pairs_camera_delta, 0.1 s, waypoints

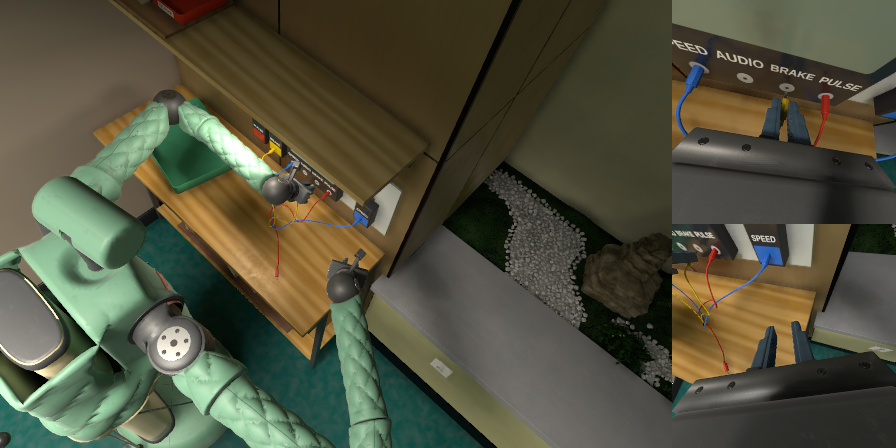R 46 122 1429, 13 -24 96, 96 28 -6, 22. L -93 -130 1623, 45 -13 88, 73 62 -28, 11. Base. Camera 1501, 10 -52 -85

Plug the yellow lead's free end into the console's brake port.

R: position x=+0 y=+0 z=+0 | L: position x=+8 y=-8 z=+5 rotation rx=-0.5 ry=+0.2 rz=+0.4 grip=-11 | base forward=+0 left=+1 turn_left=+0.0
